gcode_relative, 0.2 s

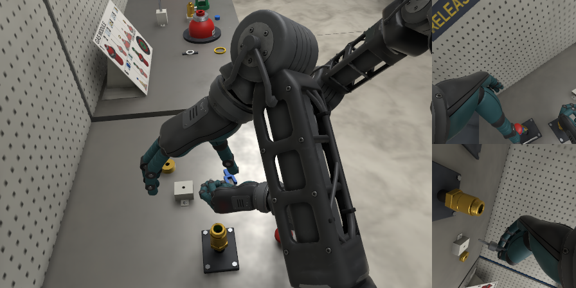R 477 -194 1040, 36 -87 -34, 93 38 1, 7, tips 15 36 124, 24 58 125, 6 58 125, -10 43 56. L 509 -12 1300, 0 0 -100, -100 0 0, 96, tips 15 12 123, 21 -106 124, 4 -106 125, -13 -107 122. Base. Camera 486 322 1669, -3 -73 -69, -100 8 -5

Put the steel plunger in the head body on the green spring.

T1 G91 G1 X-2.1 Y36.8 Z3.3 A-9.4 B-3.7 C3.6 S0.0
T1 M100 (thumb) -0.2 -1.2 0.0
T1 M100 (middle) 0.1 1.0 0.0
